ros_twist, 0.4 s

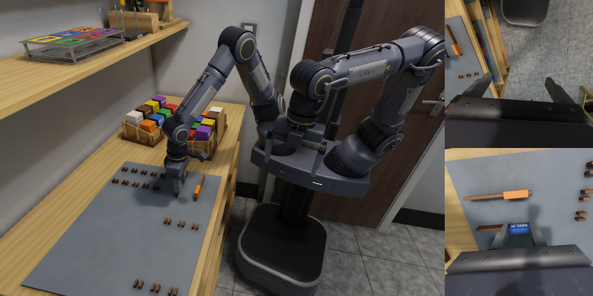R 456 -379 47, 0 0 -100, 96 26 0, 41. L 445 -33 267, 0 0 -100, 0 100 0, 110. Base. Camera 981 15 655, -75 -34 -57, -44 90 5

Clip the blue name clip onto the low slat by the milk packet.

right_twist: {linear: {x: -0.038, y: -0.085, z: 0.102}, angular: {x: 0.00, y: 0.00, z: -0.04}}
right_gripper: {position: 0.036}
left_twist: {linear: {x: 0.000, y: 0.000, z: 0.000}, angular: {x: 0.00, y: 0.00, z: 0.00}}
left_gripper: {position: 0.110}
cmd_vel: {linear: {x: 0.000, y: 0.000}, angular: {z: 0.000}}
